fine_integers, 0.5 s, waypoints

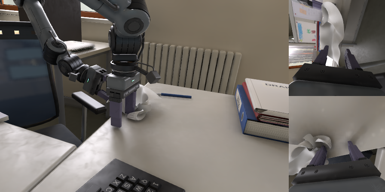R 462 -14 17, 1 2 -100, -20 -98 -2, 69. L 385 158 13, 93 -17 -34, -33 6 -94, 53. Base. Camera 608 -538 291, -16 92 -36, 98 20 7
46170,-1446,1708,-31063,3082,-194,6907,38466,15811,1254,-13470,16100,-11324,5304,0,0,0

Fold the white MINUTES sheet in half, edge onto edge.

45691,-1848,1084,-31254,3071,-27,6893,38739,15791,1152,-13458,16126,-11308,7014,1,2,0
